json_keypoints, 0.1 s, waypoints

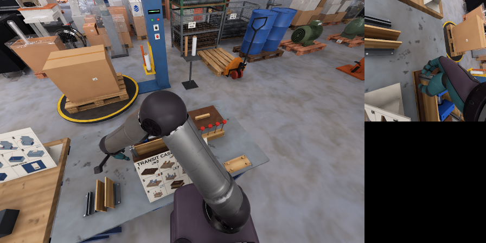R 325 453 1027, 4 -33 -94, 44 85 -28, 31, tips 15 24 124, 23 70 125, 6 70 125, -10 40 66, -21 40 59. Base. Camera 18 152 1700, 63 -4 -77, -6 -100 0
{"arm": {"points": [320.8, 493.1, 1139.7, 313.8, 431.6, 1033.8, 336.4, 475.0, 1019.4], "thumb": [15.3, 23.9, 124.2], "index": [23.5, 69.7, 125.3], "middle": [6.1, 70.2, 125.5], "ring": [-9.9, 40.4, 65.6], "little": [-21.2, 39.7, 58.5]}, "base": [0.0, 0.0, 0.000]}

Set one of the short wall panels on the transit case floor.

{"arm": {"points": [257.2, 552.6, 1127.5, 255.5, 495.9, 1018.7, 261.7, 545.0, 1005.1], "thumb": [14.9, 23.2, 124.0], "index": [24.4, 69.6, 125.4], "middle": [7.0, 70.1, 125.5], "ring": [-9.9, 40.3, 64.8], "little": [-20.9, 39.7, 58.7]}, "base": [0.0, -0.6, 0.000]}
